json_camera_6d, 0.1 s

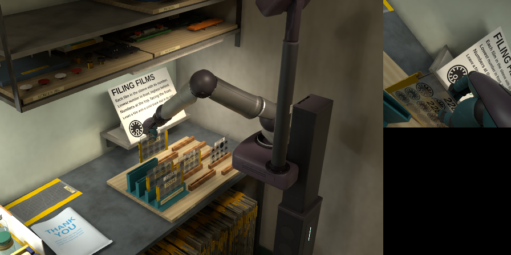R -182 47 2054, 14 69 71, -77 -38 52, 1, tips 15 37 124, 23 54 125, 6 52 126, -9 41 58, -21 40 52. Camera 1275, 0 -88 -48
{"arm": {"position": [-0.182, 0.047, 2.054], "rotation": [-0.623, 0.621, -0.476, -0.770, -0.376, 0.516], "gripper": 0.001, "thumb": [0.015, 0.037, 0.124], "index": [0.023, 0.054, 0.125], "middle": [0.006, 0.052, 0.126], "ring": [-0.009, 0.041, 0.058], "little": [-0.021, 0.040, 0.052]}}

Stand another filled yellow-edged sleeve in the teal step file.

{"arm": {"position": [-0.187, 0.077, 2.001], "rotation": [-0.617, 0.636, -0.463, -0.772, -0.373, 0.515], "gripper": 0.000, "thumb": [0.015, 0.045, 0.121], "index": [0.023, 0.050, 0.124], "middle": [0.005, 0.047, 0.123], "ring": [-0.010, 0.042, 0.056], "little": [-0.021, 0.041, 0.052]}}
